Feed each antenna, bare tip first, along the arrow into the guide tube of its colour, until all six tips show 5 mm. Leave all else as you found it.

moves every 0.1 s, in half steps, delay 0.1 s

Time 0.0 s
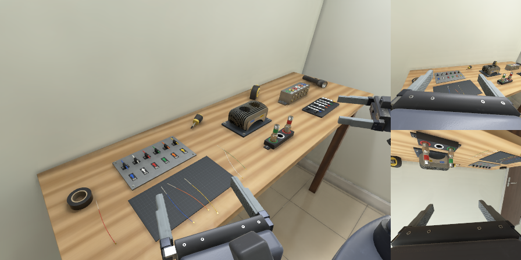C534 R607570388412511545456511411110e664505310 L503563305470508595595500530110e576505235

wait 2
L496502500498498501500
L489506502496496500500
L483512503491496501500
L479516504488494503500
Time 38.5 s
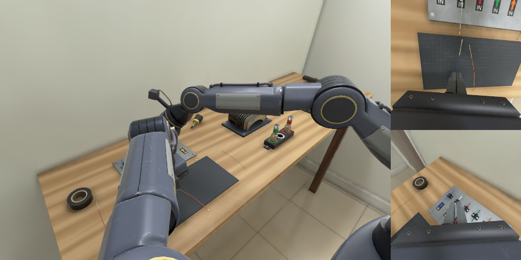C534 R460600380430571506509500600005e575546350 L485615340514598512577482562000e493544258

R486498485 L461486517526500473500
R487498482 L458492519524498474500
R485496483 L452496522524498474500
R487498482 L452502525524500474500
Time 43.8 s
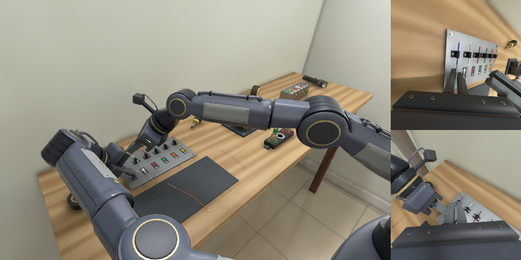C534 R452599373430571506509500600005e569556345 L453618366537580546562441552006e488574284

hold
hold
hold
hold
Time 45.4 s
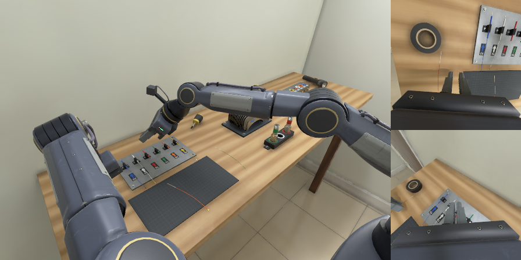C534 R458600388430571506509500600005e572554354 L447613337512598514576481562013e488557268

R515498528 L490518450478502518500
R511498519 L493516465484502512500
R508498509 L498510480
hold
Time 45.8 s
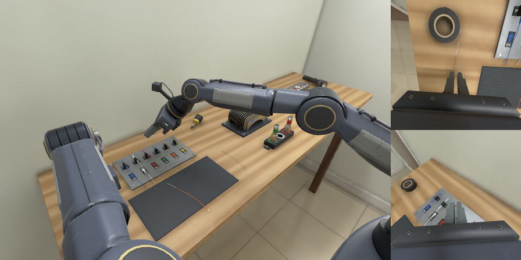C534 R461599394430571506509500600005e574555357 L444617328501600500578499562007e489553264

hold
L503496501
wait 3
R503498498 L501496502499500503500
hold
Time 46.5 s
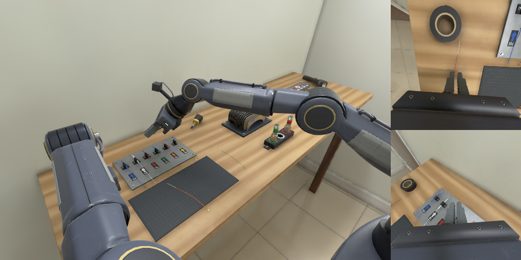C534 R461600394430571506509500600005e574555357 L444617328501600500578499562007e489553263

hold
hold
L498514501500504500500
L492526502500508500500
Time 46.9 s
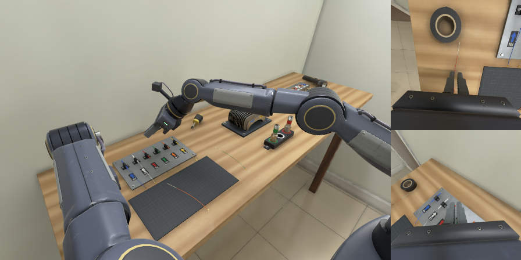C534 R461600394430571506509500600005e574555357 L444617328500600500578500562007e489553264

L494528501
L500516500500504500500
hold
L502500499
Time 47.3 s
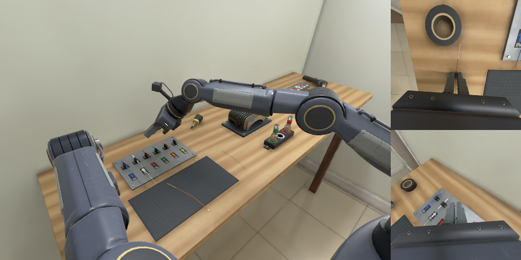C534 R461600394430571506509500600005e574555357 L443622328500600500581500559007e488556265

hold
L503500501
L503500501500500500497
hold
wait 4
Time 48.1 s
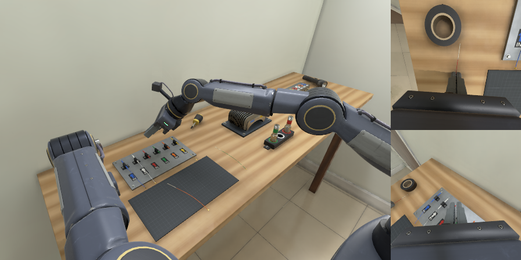C534 R461600393430571506509500600005e574555357 L443622328500600500581500559001e488556265

L504496500502500499500
L513482506506498491500
L523466514512498486500
L541460529517498478500
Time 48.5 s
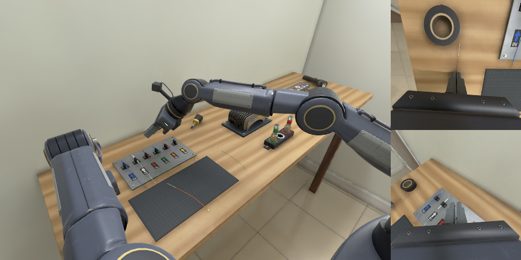C534 R461600394430571506509500600005e574555357 L444620329504600503580495559001e488556264

L555466541521496473500
L569474556523496472500
L578480563523496472500
L585486570523498472500
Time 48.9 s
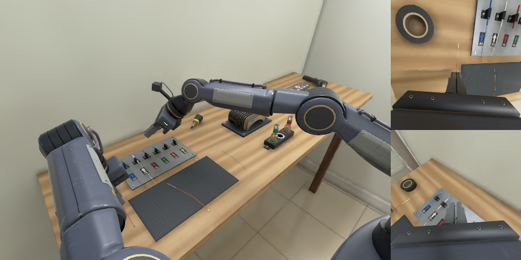C534 R461600394430571506509500600005e574555357 L455614339522596518576472559001e488557264

L581492572523498472500
L577498577522496470500
L567502576523496472500
L554506573523496472500
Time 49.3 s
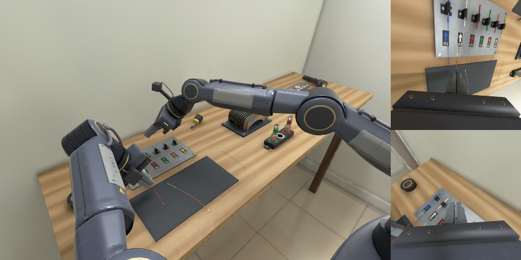C534 R461600393430571506509500600005e574555357 L471613354540586532567449554001e487561265

L538510566521498473500
L519514554516498481500
L503514540512498488500
L499506522e499528522
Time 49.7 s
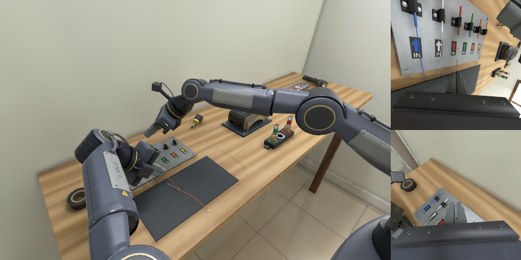C534 R461600394430571506509500600005e574555357 L477616366552573544556432547001e485571271

hold
hold
L502498499
hold
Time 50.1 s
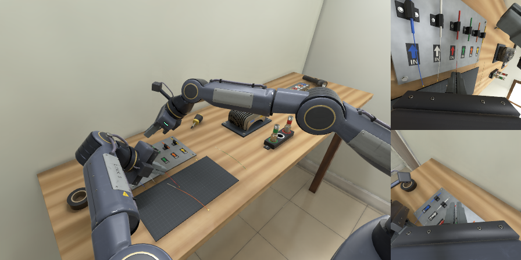C534 R461600393430571506509500600005e574555357 L477616368553572545555430546001e485574273

hold
hold
hold
hold
